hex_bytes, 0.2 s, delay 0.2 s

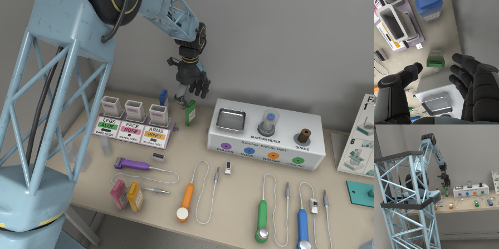R 11 679 737, 1 100 1, 61 -2 79, 68, tips 0 -47 176, 30 45 178, 0 45 179, -30 45 178. Camera 831, 0 75 66, 100 1 0

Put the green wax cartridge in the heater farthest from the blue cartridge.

8057FB8A080080080098D80083F7F48007E27F48007E47F48007E17F4
